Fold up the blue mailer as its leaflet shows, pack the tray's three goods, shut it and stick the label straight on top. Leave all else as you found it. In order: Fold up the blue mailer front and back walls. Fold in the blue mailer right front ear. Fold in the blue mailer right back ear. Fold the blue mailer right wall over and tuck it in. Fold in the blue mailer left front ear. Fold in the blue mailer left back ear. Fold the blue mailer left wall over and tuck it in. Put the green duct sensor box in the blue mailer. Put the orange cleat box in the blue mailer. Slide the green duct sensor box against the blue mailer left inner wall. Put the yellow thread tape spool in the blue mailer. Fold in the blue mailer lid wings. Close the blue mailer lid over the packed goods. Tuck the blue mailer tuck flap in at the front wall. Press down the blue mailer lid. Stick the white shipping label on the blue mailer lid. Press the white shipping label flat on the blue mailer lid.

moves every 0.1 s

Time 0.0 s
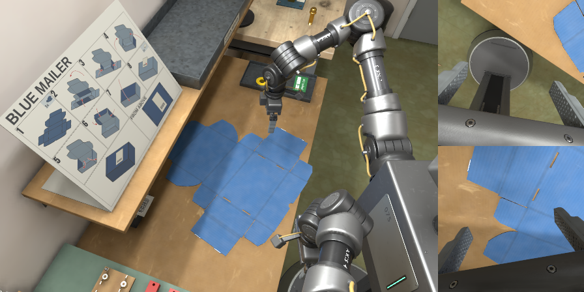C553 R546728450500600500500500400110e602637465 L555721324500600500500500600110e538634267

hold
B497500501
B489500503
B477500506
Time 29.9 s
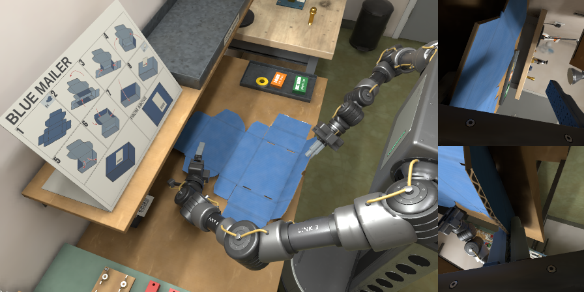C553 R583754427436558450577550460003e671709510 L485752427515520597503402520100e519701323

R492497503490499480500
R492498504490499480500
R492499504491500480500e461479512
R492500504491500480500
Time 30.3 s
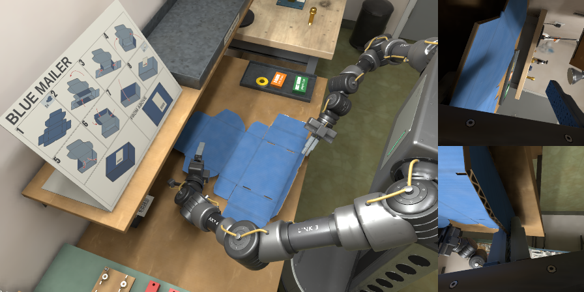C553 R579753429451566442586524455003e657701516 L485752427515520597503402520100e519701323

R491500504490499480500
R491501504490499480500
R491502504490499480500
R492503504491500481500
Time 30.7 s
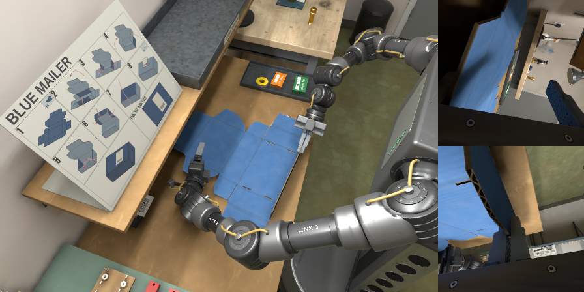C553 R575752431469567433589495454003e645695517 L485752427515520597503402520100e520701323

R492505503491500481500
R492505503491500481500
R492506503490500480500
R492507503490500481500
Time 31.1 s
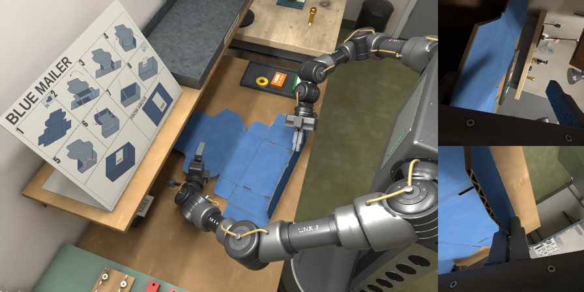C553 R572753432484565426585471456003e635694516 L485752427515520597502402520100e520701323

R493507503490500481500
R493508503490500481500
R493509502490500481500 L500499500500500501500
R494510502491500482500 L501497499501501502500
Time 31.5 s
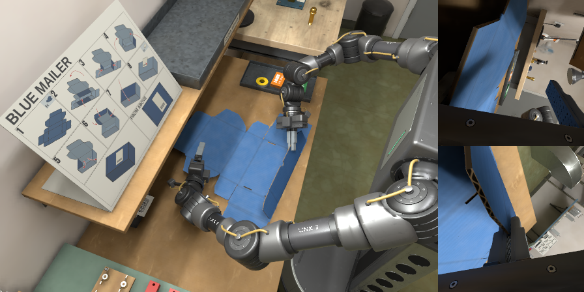C553 R569755434500556417574444462003e625694511 L485752427515520597503402520100e520701323

R494509502492500483500 L502495498502501504495
R495507501493500487500 L504492497504501507500
R495505501496500492500 L506490497505500509500
R497503500498500497500 L504493498503500507500
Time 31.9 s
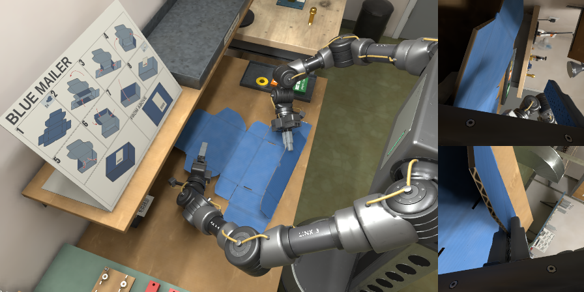C553 R567757435511547412562428469003e616694506 L486749426514516598513402514096e520702320

hold
hold
hold
hold
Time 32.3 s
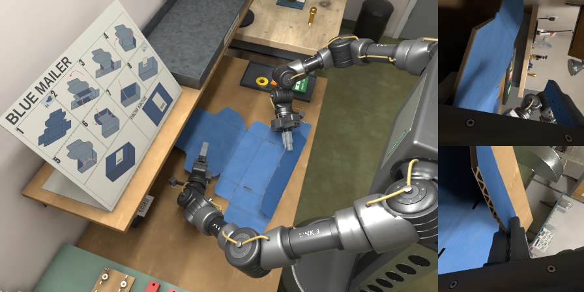C553 R567757435511547412561427469003e615694505 L486748426514516598514402514096e520702319

hold
R498502500500500500500 L504493498504500506500
R497503500500500499500 L508486496507500512500
R496503501500500499500 L511482494509501516500
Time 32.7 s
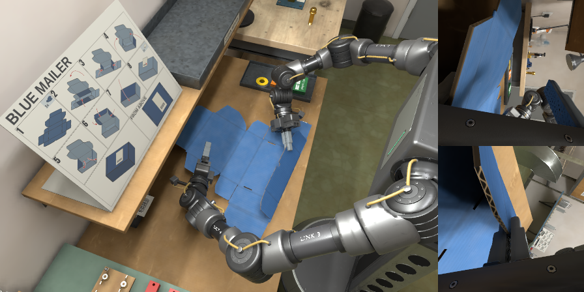C553 R567757436512546412560426470003e615694505 L488745425513512598524403508096e521702316

R495503501 L511481494510501518492
R494502502500501500500 L511483494510502518500
R493503502 L512484494509503518479
R493503502500501500500 L512486493508504518500
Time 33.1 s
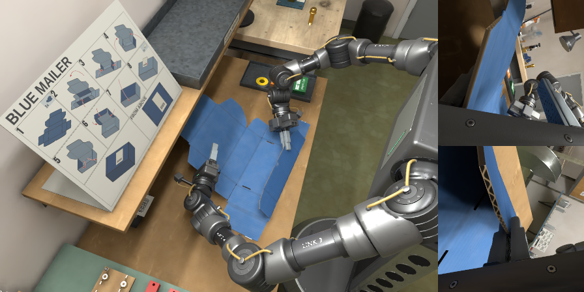C553 R565757436512545412560426470003e612693504 L492738423514503599548413495075e522703309

R493502502 L513487493508505518494
R492502503 L512488493508505518500
R492502503 L512489493508505519491
R492502503 L512491492507505518500
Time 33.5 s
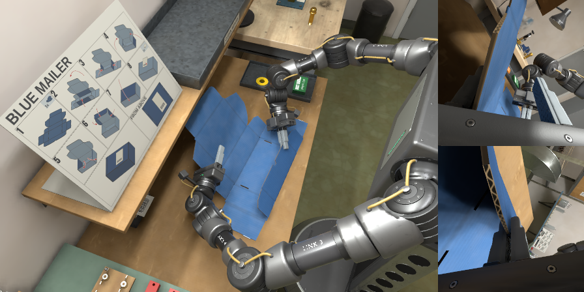C553 R563757437513545412560425470003e609692502 L497734420521497598568429483062e521701306

R493502502501502502500 L513492492507505518491e495491494
R492501503501502503500 L512492492506505519500
R493500503502502504500 L512494492506505519490
R493500503502502506500 L511495492506506519500
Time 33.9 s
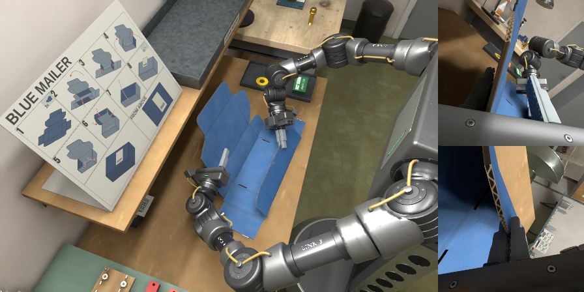C553 R562757438512547413561427469003e608691502 L501731417528495596581448474044e519698304

R493499502503502507500 L512497492505506519491
R494498502504503509500 L511498493505506519500
R495498502504503511500 L511498493505505518491
R498498501506503514500e524500517 L512499493505505517500
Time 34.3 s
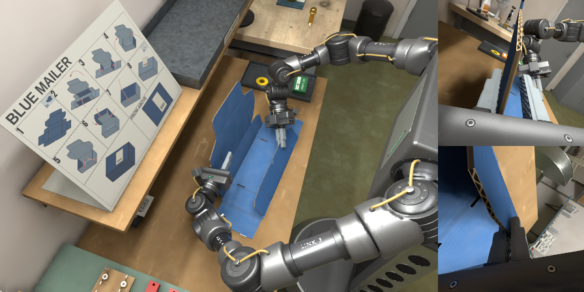C553 R561756439508552415568435466003e612691505 L506730414536496593589472464026e517694303

R500497500508502517500 L512500493505505517491
R502496498509502519500 L511501493505505516500
R503496498509503520500 L509502495505504516483
R503497497510503520500 L507502497505504515500
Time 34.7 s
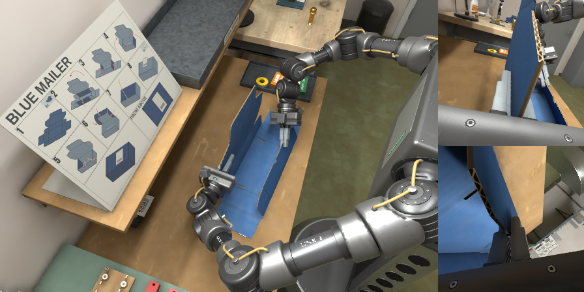C553 R562754438493562422582459460003e622690511 L511730412543499590590498457003e516691302

R504498497510503520500 L506502498505504513500
R506499496510502520500 L504501499504503510500
R508500496510501520500 L503501500503502507500
R508501496510501520500 L501501500
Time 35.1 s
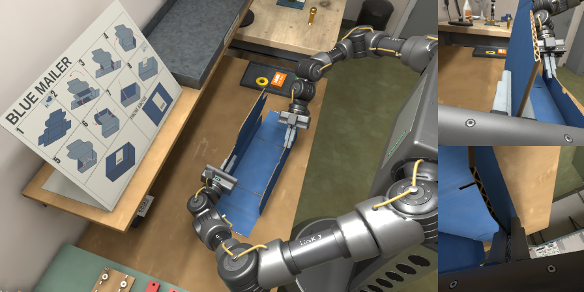C553 R565752436475568431588487455003e632691516 L512730411546499589588512454003e515690303

R508502496510501520510
R508503496509501519500
R509503497509501519523
R514495500508500518500
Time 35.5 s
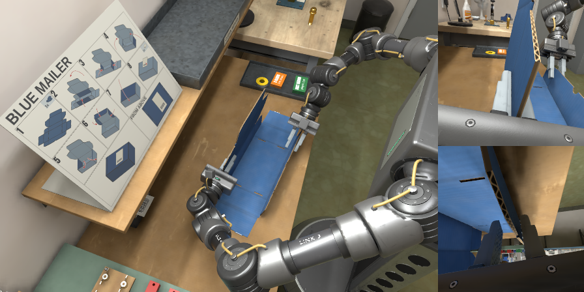C553 R569753435457568440588516455026e643695517 L512730411546499589588512454003e515689303

R520488506508500517500
R521483511506500513500
R519484512504500509500
R511489508502500505500
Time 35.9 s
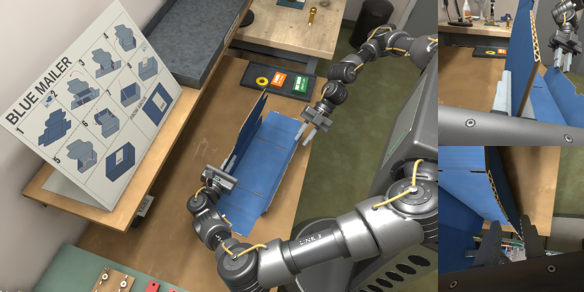C553 R576747439446564445584533457026e657693520 L512730411546499589588512454003e515690303

R505496502501500502500
hold
hold
hold
R507500504499504497491
